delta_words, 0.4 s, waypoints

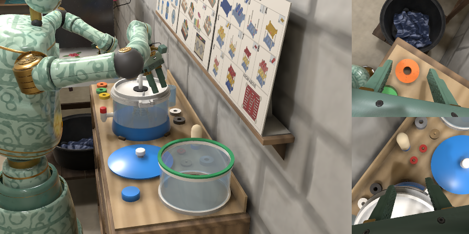R -49 624 1533, 35 92 -18, -45 0 -89, 54. L -344 788 2057, -23 91 36, 84 0 54, 64. Base. Camera 848, 1 44 90, 100 -2 0

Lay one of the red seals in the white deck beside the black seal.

R right 58 down 121 near 59 tipaway 5 cw 22 tipleft 6 close 6 L right 0 B500500500
